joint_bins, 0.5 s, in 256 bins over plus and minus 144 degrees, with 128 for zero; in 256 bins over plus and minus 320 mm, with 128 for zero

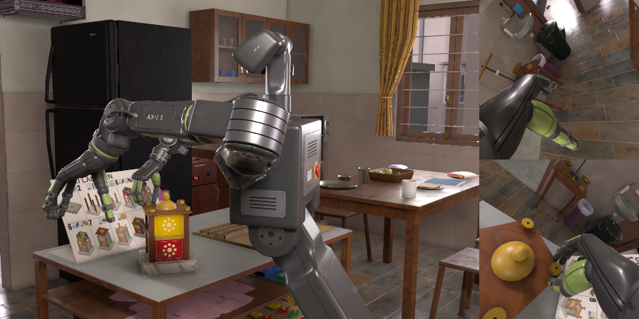R joints 98 58 -105 82 123 -55 -50, 531 -285 208, -1 0 -100, 47 89 0, 32, tips 15 23 124, 24 70 125, 7 70 125, -10 40 66, -22 39 60. L joints 57 119 -45 134 96 -55 26, 313 398 327, 1 0 -100, -100 0 -1, 96, tips 15 12 123, 21 -106 124, 4 -106 125, -13 -107 122, -28 -104 102. Torso joints 447. Base. Camera -313 1326 574, 31 -94 -12, -95 -31 1

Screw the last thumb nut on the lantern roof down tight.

123 108 133 96 132 89 74 82 128 129 128 128 128 128 128 128 128 128 128 128 128 128 128 128 128 128 128 128 128 128 255 128 128 128 128 128 128 128 128 128 128 128 128 128 128 128 128 128 128 128
